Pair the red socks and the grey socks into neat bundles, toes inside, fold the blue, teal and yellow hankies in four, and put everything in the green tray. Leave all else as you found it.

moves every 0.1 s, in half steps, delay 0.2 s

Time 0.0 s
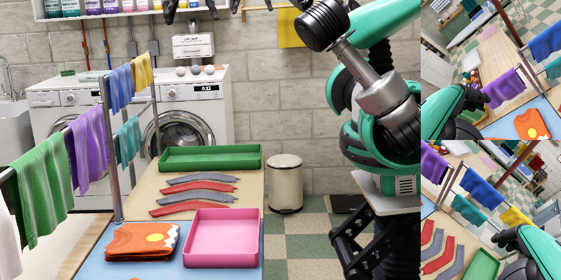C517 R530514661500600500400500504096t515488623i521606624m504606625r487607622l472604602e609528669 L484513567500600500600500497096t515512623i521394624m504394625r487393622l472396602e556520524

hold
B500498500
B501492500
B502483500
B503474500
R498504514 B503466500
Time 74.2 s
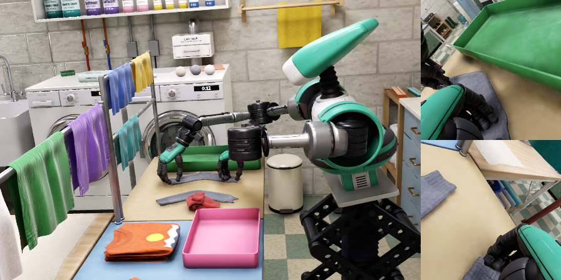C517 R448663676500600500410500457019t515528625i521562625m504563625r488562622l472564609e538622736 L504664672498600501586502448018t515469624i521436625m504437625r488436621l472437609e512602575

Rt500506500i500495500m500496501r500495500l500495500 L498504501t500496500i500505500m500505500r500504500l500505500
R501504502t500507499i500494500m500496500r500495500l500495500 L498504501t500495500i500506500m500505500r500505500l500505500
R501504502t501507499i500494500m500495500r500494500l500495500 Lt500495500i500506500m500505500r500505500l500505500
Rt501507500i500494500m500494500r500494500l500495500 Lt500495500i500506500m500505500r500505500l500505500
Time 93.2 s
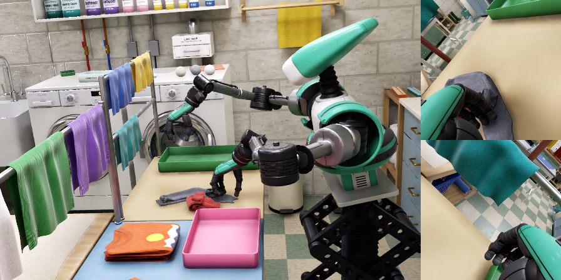C517 R458627688500600500400500495033t515523624i521571625m504571625r487571621l473573609e542608743 L500661627499600501586501448035t515478625i521429625m504428625r487428621l472426609e531603529

hold
hold
L500502500
L502504499
L502508499
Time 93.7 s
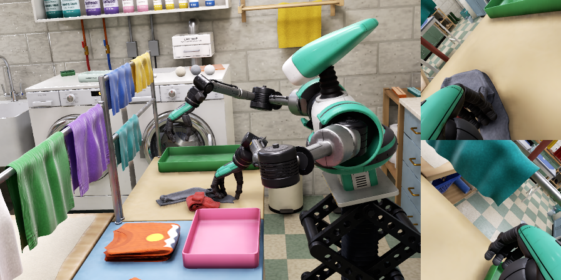C517 R458627688500600500400500495033t515523624i521571625m504571625r487571621l473573609e542608743 L500662627499600501586501448035t515478625i521429625m504428625r487428621l472426609e530604529

L502508499e500498500
L502508499e500498500
L502506499
hold
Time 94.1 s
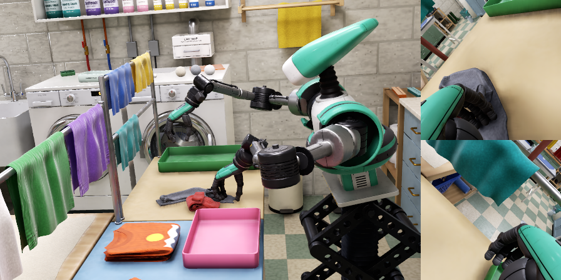C517 R458627688500600500400500495033t515523624i521571625m504571625r487571621l473573609e542608743 L500664627499600501586501448035t515478625i521429625m504429625r487428621l472426609e531604529

L502504499500500500500
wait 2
L498504501t500496500i500503500m500503500r500502500l500503500
L495504504t500494500i500505500m500505500r500505500l500505500
L495504504i500505500l500505500
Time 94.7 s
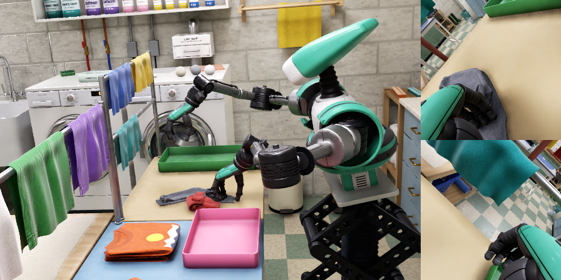C517 R458627688500600500400500495033t515523624i521571625m504571625r487571621l473573609e542608743 L500664627498600501586502448034t515478625i521429625m504429625r487429621l472427609e531604529

L494504502t500494500i500505500m500505500r500505500l500505500
L494504502t500494500i500505500m500505500r500505500l500505500
Lt500494499i500505500m500505500r500505500l500505500
L496504501t500494499i500505500m500505500r500505500l500506500
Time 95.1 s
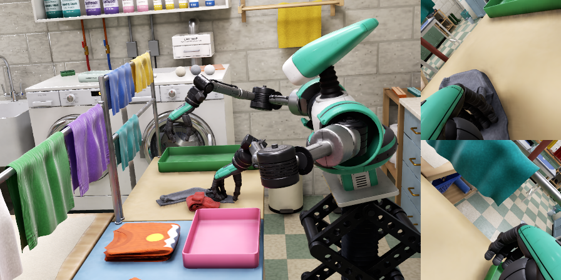C517 R458627688500600500400500495033t515523624i521571625m504571625r487571621l473573609e542608743 L499664628498600501585502448021t515471625i521435625m504436625r487435621l472434609e530604530

L496504501t500495500i500506500m500505500r500505500l500506500
L497504503i500506500m500505500r500505500l500506500
L497504503t500496500i500506500m500505500r500505500l500506500
Lt500495500i500506500m500505500r500505500l501506500
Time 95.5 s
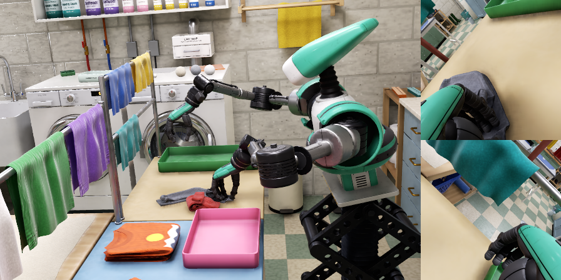C517 R458627688500600500400500495033t515523624i521571625m504571625r487571621l473573609e542608743 L498664628498600501586502448009t515465625i521442626m504442625r487442622l472441609e529604530

L498504501t500495500i500506500m500505500r500505500l501506500
Lt500495500i500507499m500505500r500505500l500506500
Lt500493500i500507498m500505500r500505500
Lt500492499m500505500r500505500
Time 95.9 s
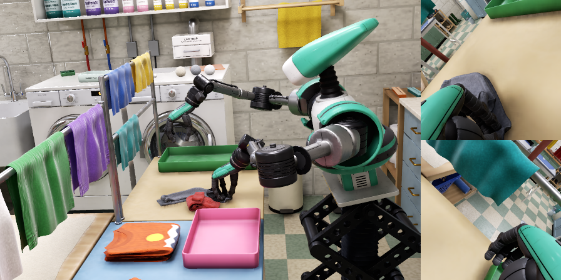C517 R458627688500600500400500495033t515523624i521571625m504571625r487571621l473573609e542608743 L497664629498600501586502448000t515462625i521448626m504448625r487448622l472449610e529604531

Lt501492497m500501499
L500506497t502483494i499510497m500504498
Lt503475490i498514495m500506497
Lt503474489i498515494m501507497
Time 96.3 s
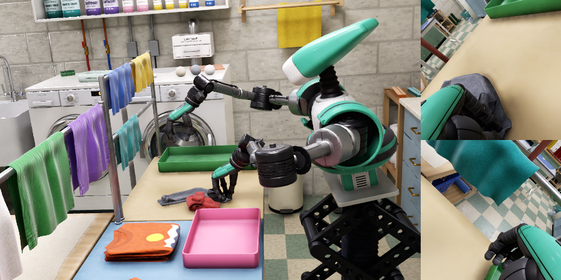C517 R458627688500600500400500495033t515523624i521571625m504571625r487571621l473573609e542608743 L497664629498600501585502448000t514460625i521451625m504449626r487453622l472451610e529604531

hold
L499498498
L500492500499498498500
L498484501499498498500
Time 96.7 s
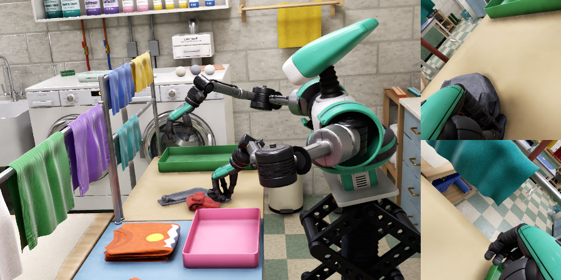C517 R458627688500600500400500495033t515523624i521571625m504571625r487571621l473573609e542608743 L497664628498600501586502448000t514458625i519451625m505449626r487453622l472451610e529604531

L495478504497496497500
L493474503499496496500
L491474502499496496500
L490472503496496495500
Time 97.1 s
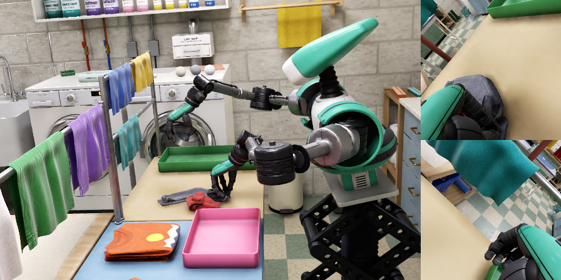C517 R458627688500600500400500495033t515523624i521571625m504571625r487571621l473573609e542608743 L496660629500600500587499450000t514458625i519451625m505450626r487453622l472451610e528602532

L487472506496494495500e490476516
L483472508495494494500
R501500502 L479474509497494493500
L476476512495494491500
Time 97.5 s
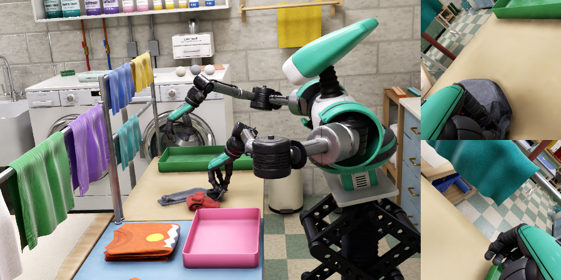C517 R458627688500600500400500495033t515523624i521571625m504571625r487571621l473573609e542608743 L494654630504600498589495454000t514458625i519451625m505450626r487453622l472451610e526598535

L472480513495492491500
L468486515494490489500
L467490513494488487500
L467494513494488487500
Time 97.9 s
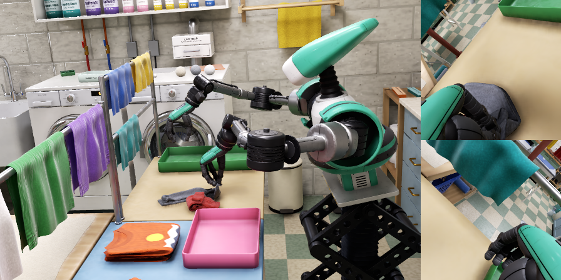C517 R458627688500600500400500495033t515523624i521571625m504571625r487571621l473573609e542608743 L488650632512599495590487459000t514458625i519451625m505450626r487453622l472451610e523596541

L469500512496488488500
L470506511495488491500
L473508511495488491500
L475512510497488490500
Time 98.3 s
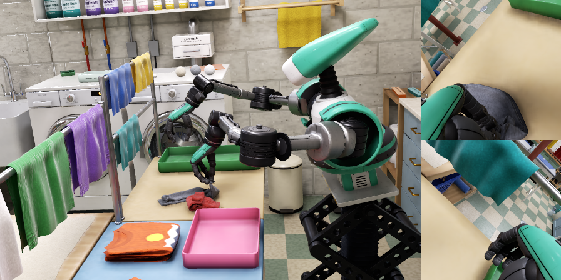C517 R458627688500600500400500495033t515523624i521571625m504571625r487571621l473573609e542608743 L482650635521597493592478468000t513458625i519451625m505449626r487453622l472451610e519595548

L475516510497488490500
L476520509497488490500
L481522508498490491500
L485522507498492491500e492504525
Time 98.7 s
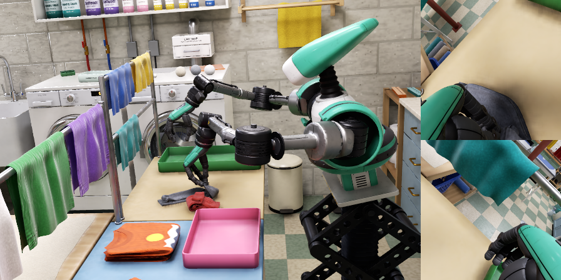C517 R458627688500600500400500495033t515523624i521571625m504571625r487571621l473573609e542608743 L477653637529595492592470476000t513458625i519451625m505449626r487453622l472451610e516597554

L488520504498494494500
L490516503498494494500
L494516502498496494500
L497512503
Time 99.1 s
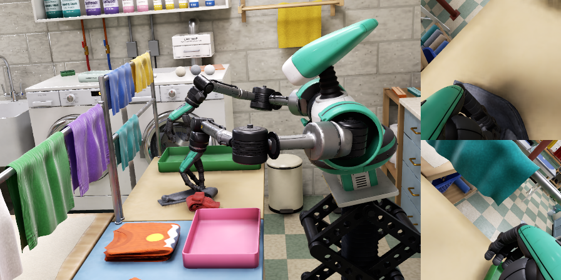C517 R458627688500600500400500495033t515523624i521571625m504571625r487571621l473573609e542608743 L474657638535593493591464481000t513458625i519451625m505449626r487453622l472451610e515598558

hold
L500500500
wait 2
Lt504484493i501508497m500502498r500496501l499496500
Lt502502498i501493500m499490499r499485501l498488501
